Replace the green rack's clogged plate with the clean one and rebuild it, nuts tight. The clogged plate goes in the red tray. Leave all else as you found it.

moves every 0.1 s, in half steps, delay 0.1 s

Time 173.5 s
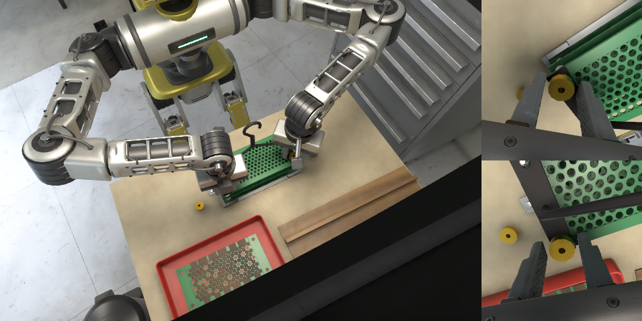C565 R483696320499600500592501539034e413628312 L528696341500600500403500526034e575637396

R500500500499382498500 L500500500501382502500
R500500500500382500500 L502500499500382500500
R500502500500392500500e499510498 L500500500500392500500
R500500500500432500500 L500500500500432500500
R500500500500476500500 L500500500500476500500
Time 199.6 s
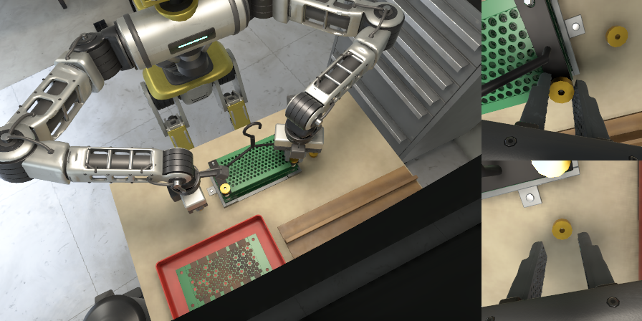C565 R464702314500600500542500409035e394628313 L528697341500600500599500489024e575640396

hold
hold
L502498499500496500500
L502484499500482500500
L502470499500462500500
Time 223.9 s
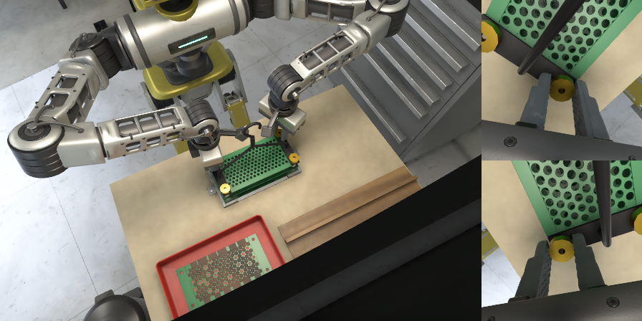C565 R474697338499600499519500402024e410622313 L519697359500600500432500573024e577635401

R500500500500618500500 L500500500500618500500
R500500500500618500500 L500500500500618500500e500498500
R500500500500618500500 L500500500500618500500
R500500500498618501500e504480507 L500500500499618498500
R500500500498618501500 L500500500499618498500
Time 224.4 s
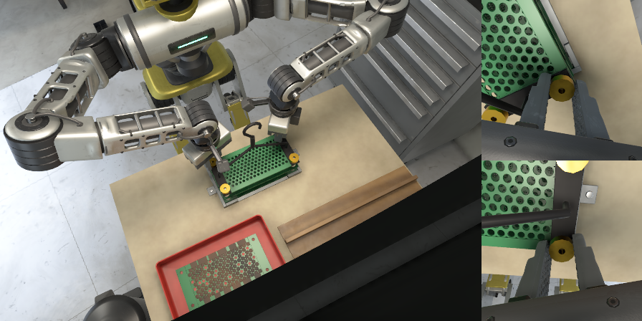C565 R474697338500600500420500440024e410618315 L519697359500600500536500593024e577636401

R500500500500618500500e506478509 L500500500500618500500
R500500500500618500500 L500500500500618500500
R500500500500610500500 L500500500500610500500
R500500500500568500500 L500500500500568500500
R500500500500524500500 L500500500500524500500
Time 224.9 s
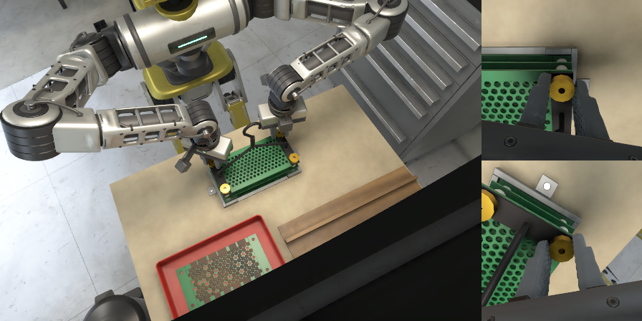C565 R474697338500600500410500543024e412613317 L519697359500600500599500511024e578638401

hold
hold
R500500500500488500510 L500500500500488500510e498492499
R500500500500470500500 L500500500500470500500
R500500500500434500500e499506498 L499500498500434500500
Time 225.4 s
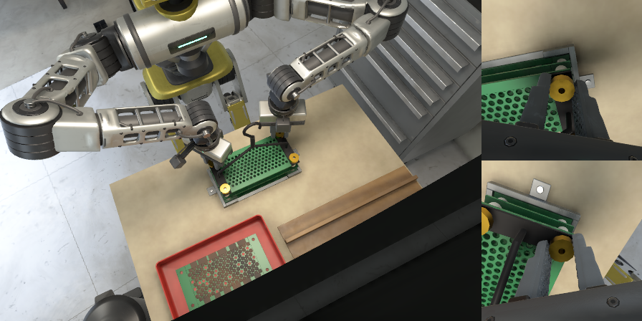C565 R474697338500600500413500550032e412613317 L519697359500600500600500504024e577638401

R500500500500402500500 L500500500500402500500
R500500500500386500500 L500500500500386500500
R500500500500382500500e496518493 L500500500500382500500e500492500
R500500500500382500500 L500500500500382500500
R500500500500382500500 L500500500500382500500
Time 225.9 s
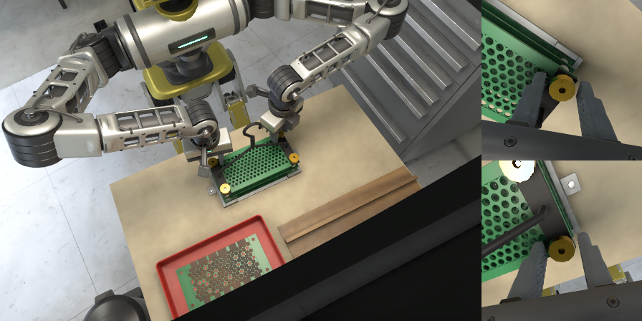C565 R474697338500600500406500465034e411617315 L519697359500600500561500579034e577637401

R500500500500382500500e498516494 L500500500500382500500
R500500500501382502500 L500500500500382500500
R500500500500382500500 L500500500500382500500e498490499
R500502500500382500500e497512497 L500500500500382500500
R500500500500382500500 L500498500500382500500
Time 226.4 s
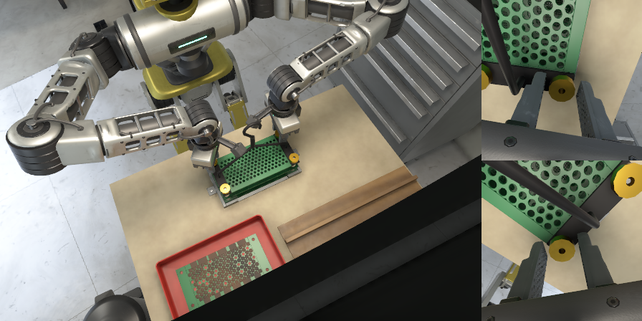C565 R474697338500600500491500400034e410622313 L519697359500600500455500589034e577635401

R500500500500382500500 L500500500500382500500
R500500500500382500500e497512497 L500500500500382500500
R500500500500382500500 L500500500500382500500
R501500502501382502500 L500500500500382500500e501488502
R500500500500382500500 L500500500500382500500
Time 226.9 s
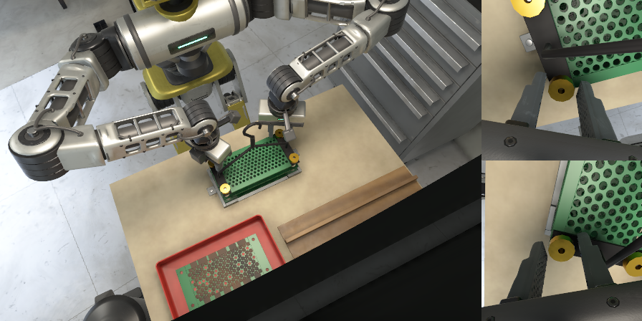C565 R474697338500600499586500448034e409625312 L519697359500600500400500499034e577635401

R500500500500382500500e499508498 L500500500500382500500
R500500500500382500500 L500500500500382500500
R500500500500382500500 L500500500500382500500
R500500500500392500500e498508499 L500500500500392500500e501494502
R500500500500432500500 L500500500498432501500
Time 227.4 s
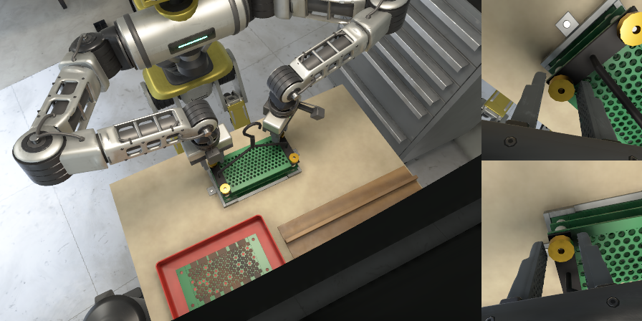C565 R474697338500600500584500554034e408629312 L519697359500600501457501410034e577633401

hold
L500500500500496500500
hold
R500500500500500500500
hold
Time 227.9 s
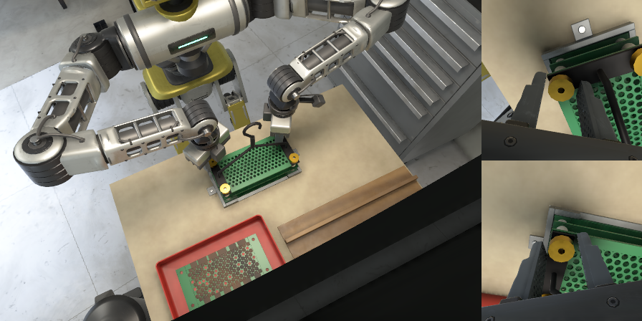C565 R474697338500600499564500577034e408629312 L519697359500600500486500401034e577632401

R500500500500502500466 L500500500500502500466
R500500500500512500500 L500500500500512500500
R500500500500528500500 L500500500500530500500
R500500500500564500500 L500500500500566500500
R500500500500600500500e501488502 L500500500500598500500e500502500
R500500500500616500500 L500500500500614500500
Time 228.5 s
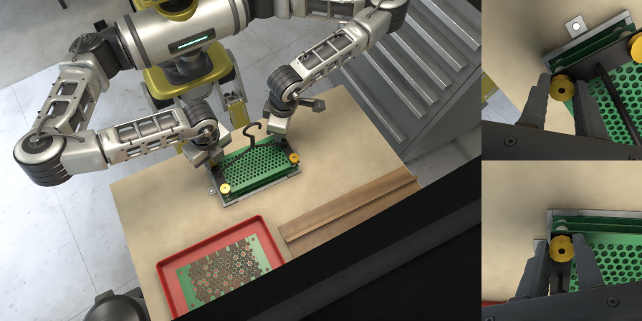C565 R474697338500600499582500558024e408629312 L519697359500600500461500408024e577633401

R500500500500618500500e503486503 L500500500500618500500
R500500500500618500500 L500500500500618500500
R500500500500618500500 L500500500500618500500
R500500500500618500500e501486504 L500500500500618500500e500502500
R500500500498618501500 L500500500500618500500
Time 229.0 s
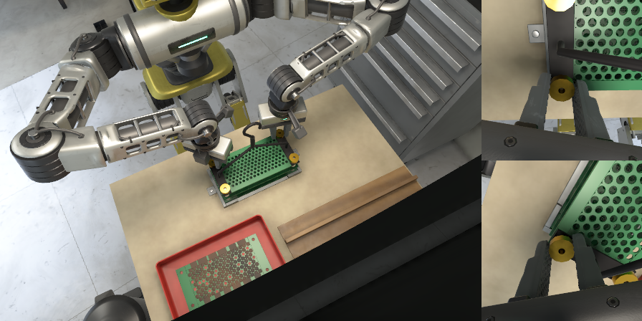C565 R474697338500600500588500453024e409626312 L519697359500600500400500493024e577635401

R500500500498618501500 L500500500500618500500
R500500500499618498500e501484504 L500500500500618500500e498502501
R500500500499618498500 L500500500500618500500
R500500500500618500500 L500500500500618500500
R500500500500618500500e506484507 L500500500500618500500
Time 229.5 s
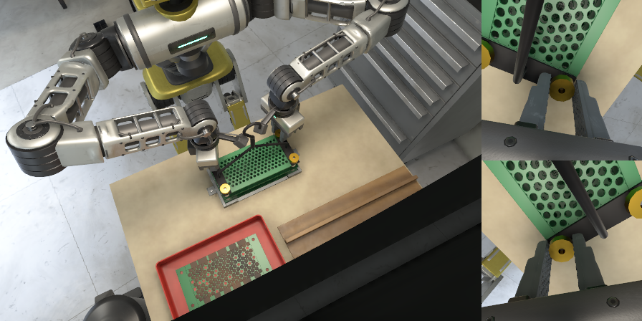C565 R474697338500600499497499400024e409622313 L519697359500600500450500587024e577635401

R500500500500618500500 L500500500500618500500e500500500
R500500500500618500500 L500500500500618500500
R500500500500618500500 L500500500500618500500
R500500500500618500500e506480509 L500500500500618500500e500502500
R500500500500618500500 L500500500500618500500
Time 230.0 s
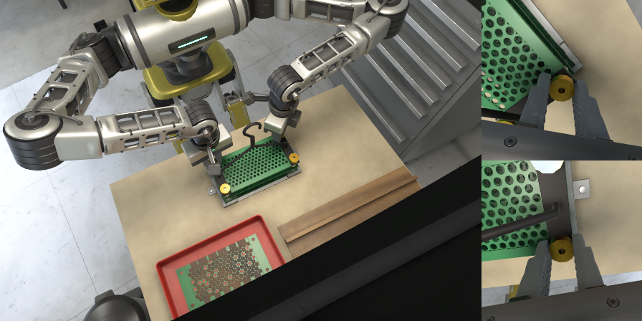C565 R474697338500600499409500459023e410618315 L519697359500600500556500583024e577637401

R500500500500618500500 L500500500500618500500
R500500500500610500500e506480509 L500500500500610500500
R500500500500568500500 L500500500500568500500
R500500500500524500500 L500500500500524500500
hold
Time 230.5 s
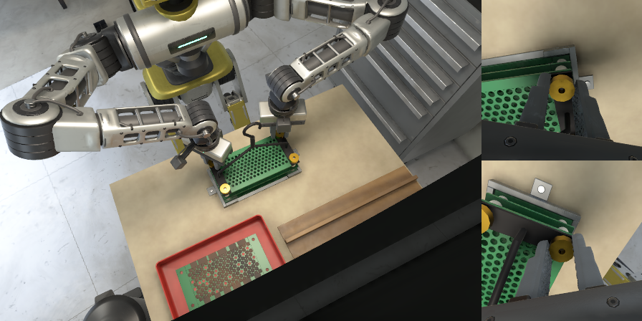C565 R474697338500600500414500551023e412612317 L519697359500600500600500502024e578638401

hold
R500500500500494500511 L500500500500494500510
R500500500500482500500 L500500500500482500500
R500500500500444500500 L500500500500446500500e501490502
R500500500500408500500 L500500500500408500500
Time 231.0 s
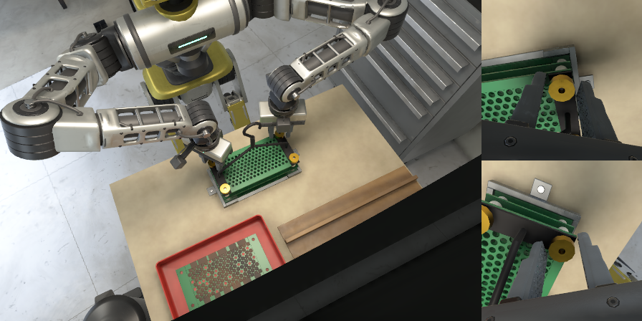C565 R474697338500600500412500548034e412613317 L519697359500600500600500506034e578638401

R500500500500392500500e496516493 L500500500500392500500
R500500500500388500500 L500500500500388500500
R500500500500388500500 L500500500500388500500
R500500500500388500500e498516494 L500500500500388500500
R500500500500388500500 L500500500500388500500
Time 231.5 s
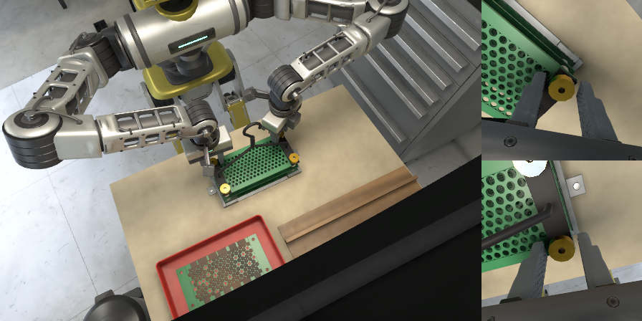C565 R474697338500600500411500454034e410618315 L519697359500600500551500586034e577637401

R500500500501388502500 L500500500500388500500e498492499
R500500500500388500500e497512497 L500500500500388500500
R500500500500388500500 L500500500500388500500
R500500500500388500500 L500500500500388500500
R500500500500388500500e497512497 L500500500501388502500
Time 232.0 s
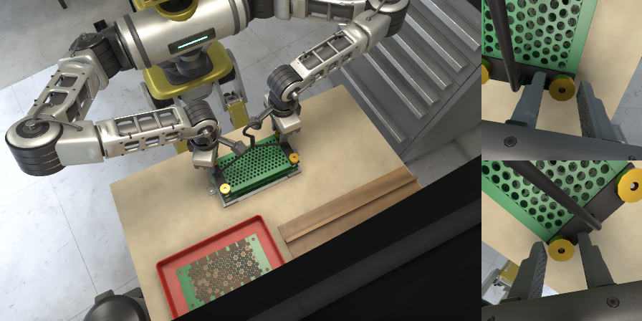C565 R474697338500600499497499400034e409622313 L519697359500600500450501586034e577635401

R500500500500388500500 L500500500501388502500
R500500500500388500500 L500500500500388500500e498490499
R500502500500388500500 L499500498500388500500
R500500500500388500500e499506498 L500500500500388500500
R500500500500388500500 L500500500500388500500
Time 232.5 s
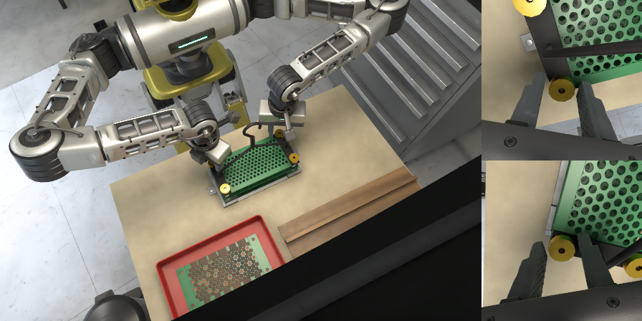C565 R474697338500600500586500449034e409626312 L519697359500600500400500498034e577634401

R500500500500388500500 L500500500500390500500
R500500500500390500500e499508498 L500500500500390500500e498492501
R500500500500396500500 L500500500500396500500
R500500500500434500500 L500500500500434500500
hold
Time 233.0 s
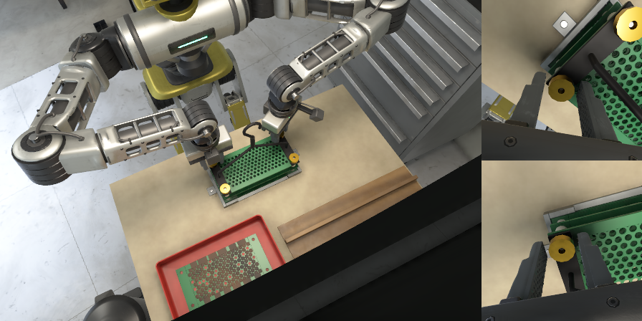C565 R474697338500600500588500548034e408628312 L519697359500600500450500413034e577633401

hold
L500500500500500500500
hold
R500500500500500500466 L500500500500500500466
R500500500500506500500 L500500500500506500500
R500500500500518500500 L500500500500518500500
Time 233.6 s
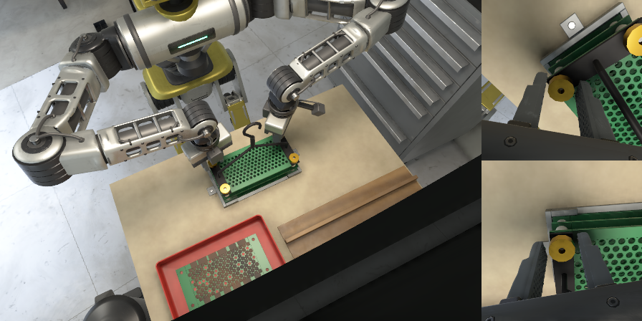C565 R474697338500600500583500556025e408629312 L519697359500600500459501409024e577633401

R501500502500554500500 L500500500500554500500
R501500502500592500500e503486503 L500500500500592500500
R500500500500608500500 L500500500501608502500
R500500500500610500500 L500500500501610502500e501498502
R500500500500610500500 L500500500500612500500
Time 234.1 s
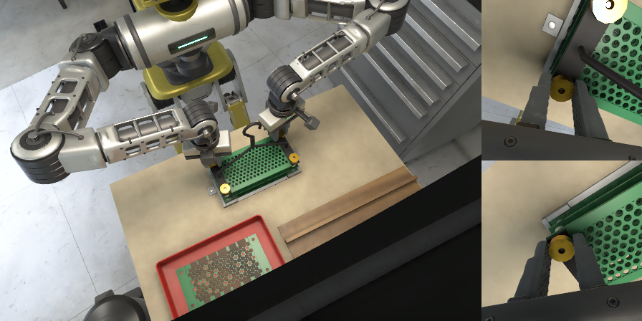C565 R474697338500600500600500499025e408627312 L519697359500600500415500448023e577634401

R500500500500612500500e503486503 L500500500500612500500
R500500500500612500500 L500500500500610500500
R500500500500610500500 L500500500500610500500
R500500500500610500500e503484505 L500500500500612500500
R500500500500612500500 L500500500500612500500
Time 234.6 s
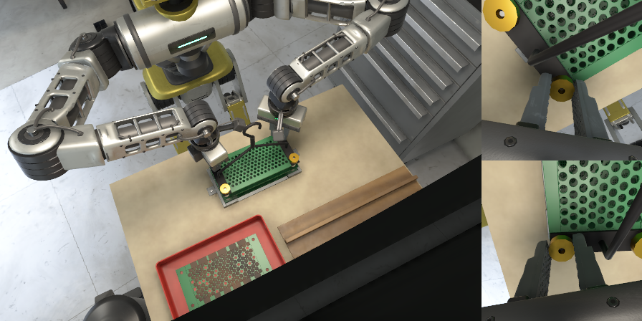C565 R474697338500600500549500413025e409624313 L519697359500600500412500548023e577635401

R500500500500612500500 L500500500500612500500e500500500
R500500500500612500500 L500500500500612500500
R500500500500614500500 L500500500500612500500
R500500500500614500500e504482507 L500500500500612500500
R500500500500614500500 L500500500500614500500e500500500
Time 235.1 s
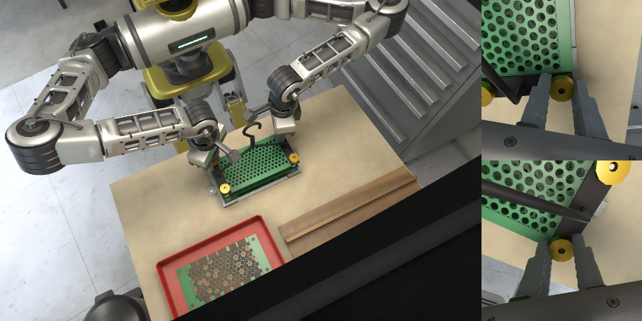C565 R474697338500600500449500414023e410621314 L519697359500600500498500600023e577636401

R500500500500608500500 L500500500500608500500
R500500500500568500500 L500500500500568500500
L500500500500526500500
R500500500500504500500
hold
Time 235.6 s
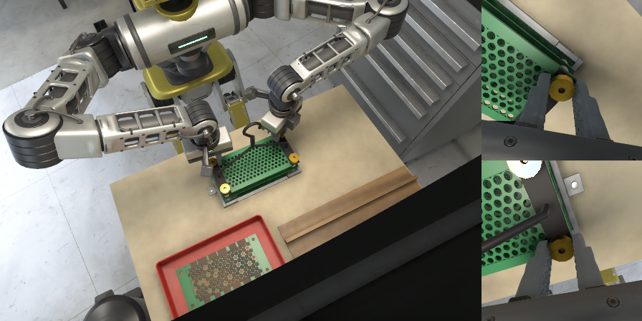C565 R474697338500600500405500468023e411617315 L519697359500600500564500577024e577637401

R500500500500508500500 L500500500500508500500
R500500500500544500500 L500500500500544500500
R500500500500578500500 L500500500500576500500
R500500500500562500500e503486505 L500500500500558500500
hold
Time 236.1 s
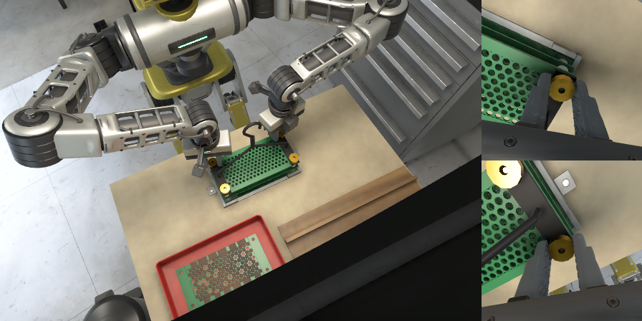C565 R474697338500600500400500498025e411616315 L519697359500600500584500555024e577638401

hold
hold
R500500500500502500525 L500500500500504500526
hold
hold
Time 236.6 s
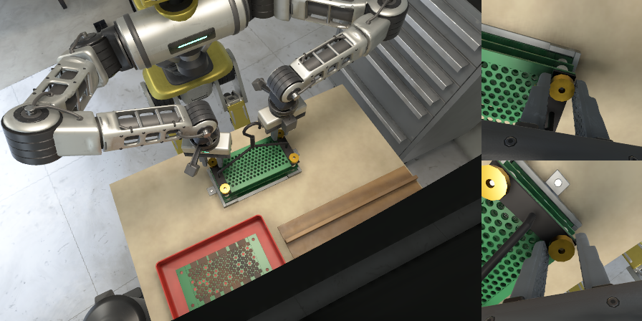C565 R474697338500600500400500508046e411615316 L519697359500600500589500546032e577638401

hold
R500492500500488500500 L500492500500494500500
R499478498500468500500 L500480500500480500500
R497462495500440500500 L500462500500462500500e499474504
R490452486500412500500 L504444499500442500500e498460509
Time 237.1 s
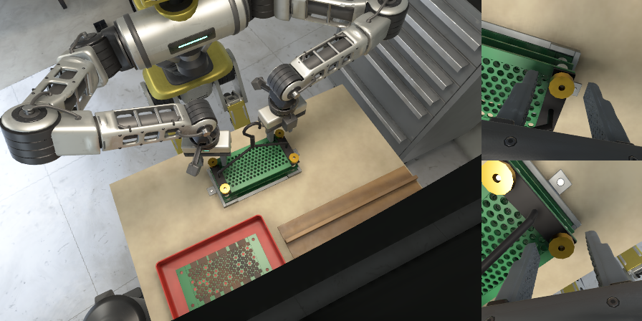C565 R474695338500600500400500497050e410615316 L519695359500600500586500551050e577637401

R481450476500394500500 L516438500500426500500
R472458466500388500500 L533444501500416500500
R466466459500388500500e449512501 L552456502500410500500
R463468456500388500500e447512504 L566468501500408500500
R463468454500388500500e450516505 L571476504502410499500
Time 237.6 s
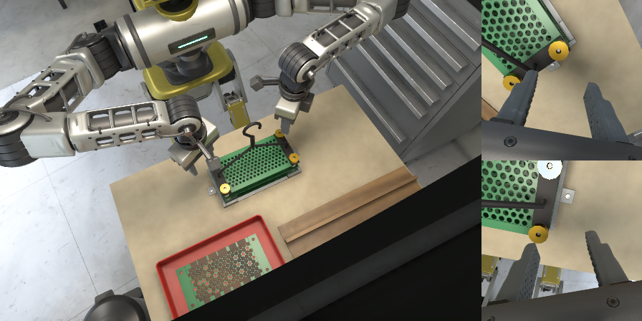C565 R468683331500600500445500417050e398617316 L526680359500600499532500595050e579629408

R463472454501388502500e452518505 L569480502502416499500
R466474459498400501500 L558484501500430500500
R476480471498424501500 L542488501500450500500
R485488481500452500500 L523492502500470500500
hold
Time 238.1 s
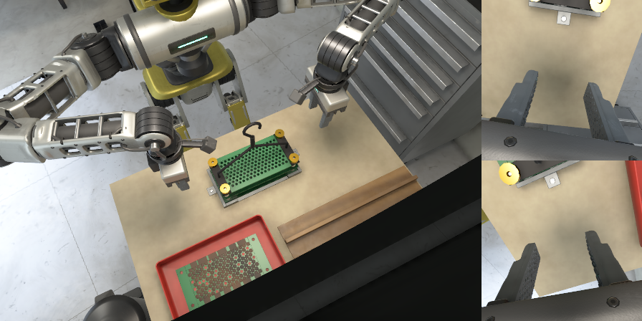C565 R459675320500600500534500406050e387621317 L543675360500600500462500593050e582629420

L502500499
hold
L500500500
hold
hold
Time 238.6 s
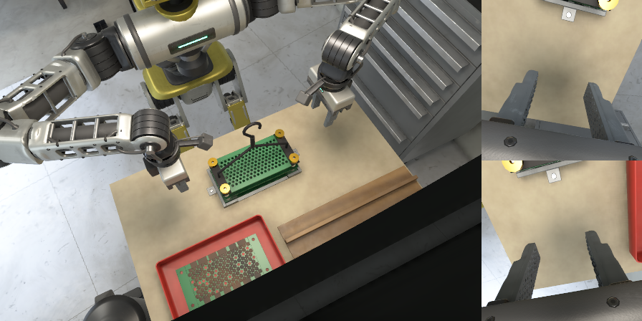C565 R458675319500600500542500409050e386622317 L544675360500600500458500591050e582629420

hold
hold
hold
hold
hold
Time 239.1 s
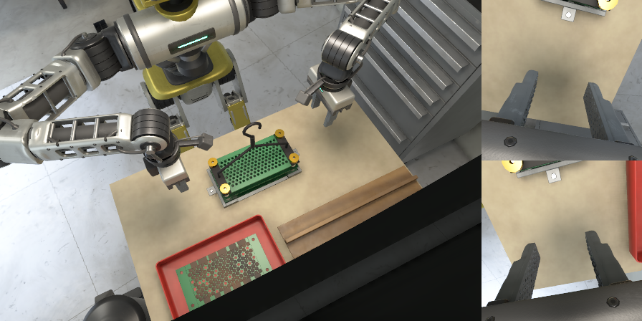C565 R458675319500600500542500409050e386622317 L544675360500600500458500591050e582629420

done
